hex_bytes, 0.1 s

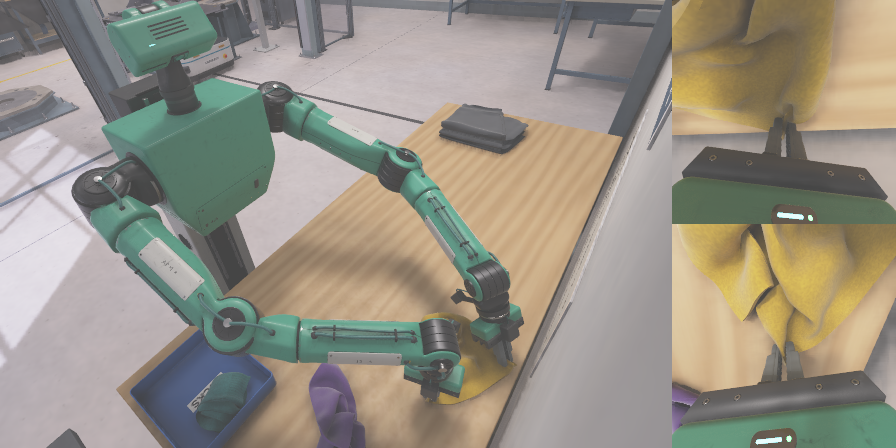R 123 831 350, 1 100 0, 92 -1 -40, 8. L 304 829 420, 23 89 -38, 85 0 52, 7. Base. Camera 1646, -7 67 74, 99 10 0

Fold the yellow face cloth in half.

800800800800800800EDB800800800800800800EF5800800800
